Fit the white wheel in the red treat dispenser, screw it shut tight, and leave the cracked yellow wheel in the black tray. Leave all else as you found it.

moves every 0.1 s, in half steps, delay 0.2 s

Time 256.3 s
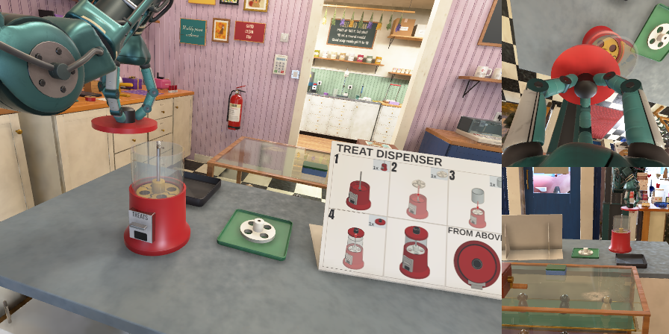C520 R438526384500600500588500453029t500478651i520512652m480511652e441505321

R428576479i480488489
R446592484498500501500
R459602488500494500500
R469608490500492500500
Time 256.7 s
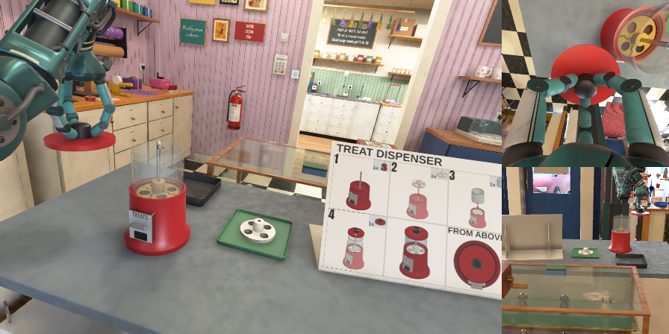C520 R418539378500600500579500439029t500477651i520512651m480511652e428520312

R473608490500492500500
R476608491501492502500
R477608493501494502500
R481608493500494500500
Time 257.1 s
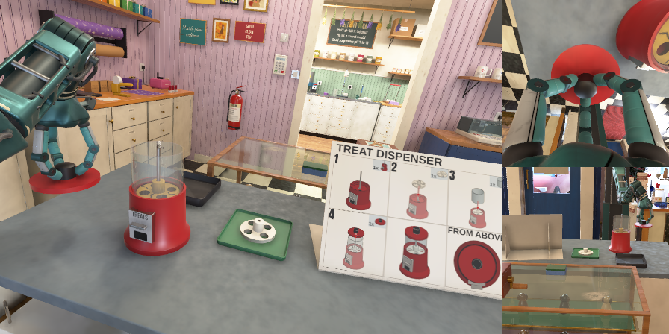C520 R412561376500600499582499443029t500478651i520512651m480511652e425527304

R485606496502496499500
R492588497
R496568497
R500542500
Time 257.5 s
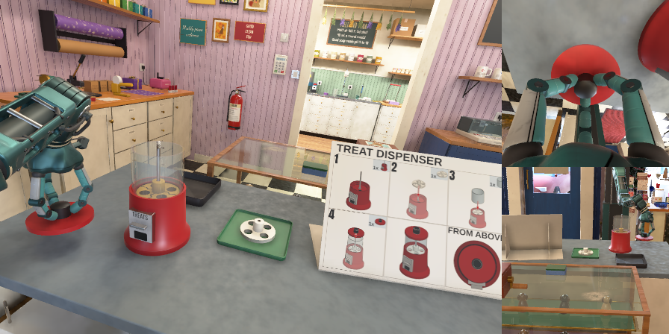C520 R408581375500600499584499446029t500477651i520512651m480511652e424530300

R500528500t500513494i485491492m516490492
Rt500505498i495497498m506497498
Rt500499500i501500500m499500500
Rt500499500
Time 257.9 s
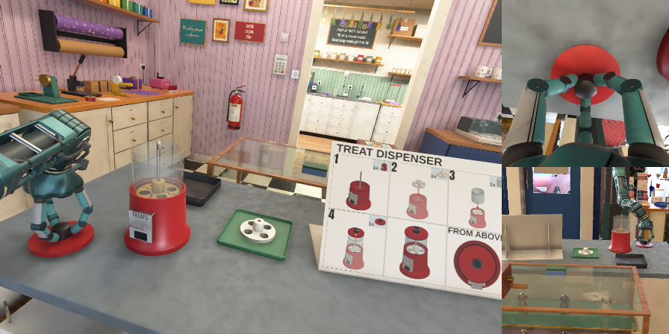C520 R408592375500600500584500446029t500477651i520512651m480511652e424531299

Rt500498500i501501500m499501500
Rt500498500i501501500m498501500
Rt500494500i505503500m495503500
Rt500494500i505503500m494503500
hold
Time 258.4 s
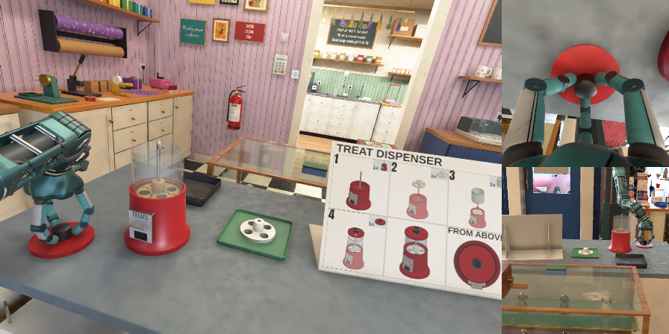C520 R408592375500600500584500446037t500473652i523513652m477513652e424531299

hold
hold
Rt500499500
R502500499
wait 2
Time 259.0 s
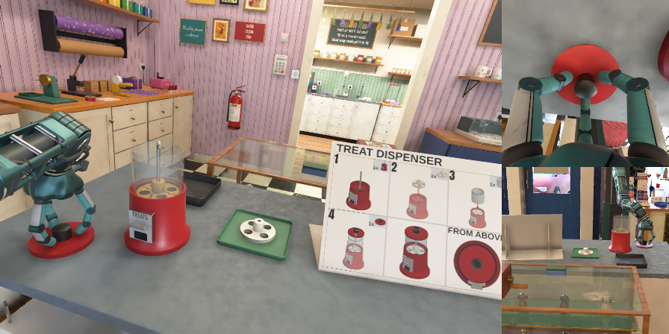C520 R408592375500600500584500446047t500468652i527516652m472516652e424531299

R500476500t500494500i506504500m494503500
R500446500t500488500i511506500m489506500
R501416502t500484500i515509500m485508500
R504398503500502500500t500482500i516509500m484509500
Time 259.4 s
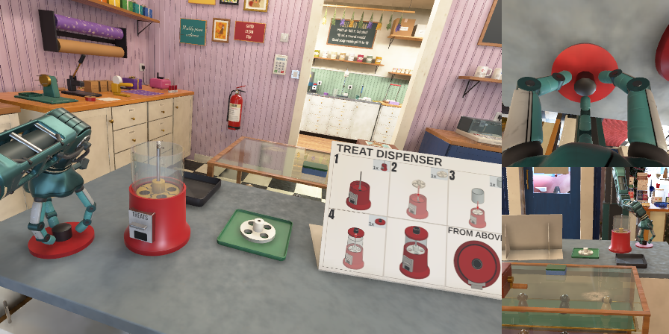C520 R408587375500600500584500446058t500462652i532518652m468519652e424531299

R508388503500506500500t500482500i516509500m484509500
R511386504498510501500t500482500i516509500m484509500
R511388504497512499500t500483500i516509500m484509500
R513388505497512499500
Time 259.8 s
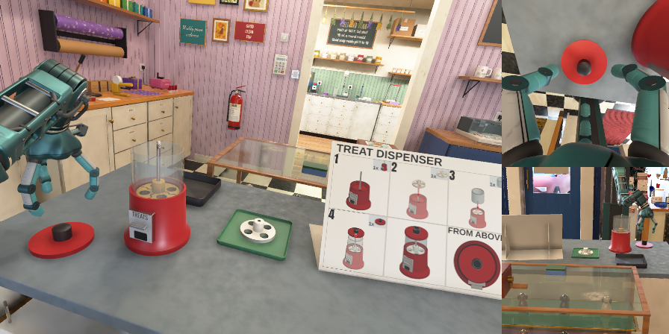C520 R409565375500600501582500443102t500440652i551529652m449529653e424529302

R520390506500512500500
R531394510500512500500i502501500
R552404515498512501500
R572420521498512501500
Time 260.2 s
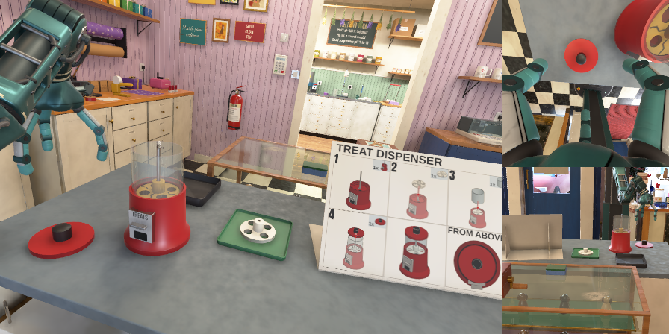C520 R412546376500600501578500437125t500429652i561535653m438536653e425524308

R592444525498512501500
R602466529499512498500
R608482531499512498500
R608490531500512500500
